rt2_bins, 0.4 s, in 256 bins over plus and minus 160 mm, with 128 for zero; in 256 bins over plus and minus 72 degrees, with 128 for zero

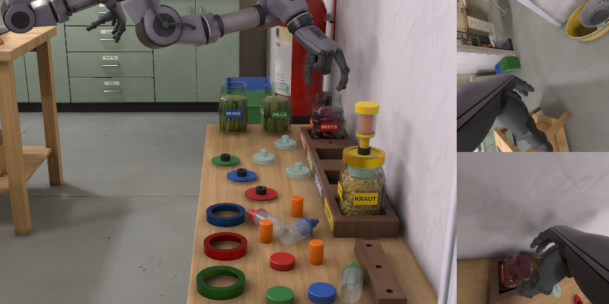R 539 -477 162, 1 -2 -100, 41 -91 2, 75, tips 16 2 125, 25 92 126, 5 92 126, -12 42 59, -27 39 53. L 275 435 180, -48 48 -74, -88 -29 39, 96, tips 15 12 123, 26 -105 124, 5 -106 125, -16 -106 122, -40 -102 103. Base. Camera -376 -1706 507, 44 84 -33, 88 -47 0

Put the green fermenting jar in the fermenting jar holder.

0 110 211 132 130 128 143 19 128 125 128 128 129 128 128 132 128 128 127 131 128 128 131 128 128 128 128 128 128 0 128 128 128 128 128 128 128 128 128 128 128 128 128 128 128 128 128 128
